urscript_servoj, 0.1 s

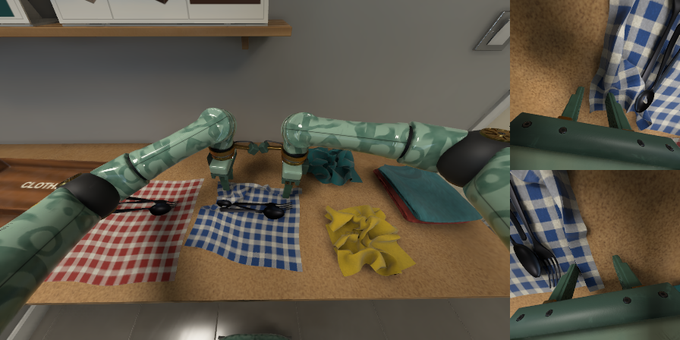R joints 99 26 -96 90 117 -98 13, 540 -100 836, 0 2 -100, 99 -14 0, 60. L joints 79 18 -66 84 111 -128 5, 557 89 838, 0 0 -100, -99 15 0, 38. Torso joints 230. Base. Head 0 46. Camera 195 0 1265, 70 0 -72, 0 -100 0
servoj([1.7282, 0.4479, -1.6754, 1.5772, 2.0342, -1.7044, 0.2254]) # right
rq_move(116) # right
servoj([1.3835, 0.3228, -1.1532, 1.4672, 1.9395, -2.2385, 0.0940]) # left
rq_move(167) # left
set_torso([0.230])
set_base([0.000, 0.000, 0.0000])
set_head([0.0006, 0.7986])

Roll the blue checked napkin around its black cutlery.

servoj([1.7256, 0.4463, -1.6732, 1.5649, 2.0346, -1.7052, 0.2149]) # right
rq_move(128) # right
set_base([0.000, 0.000, 0.0003])
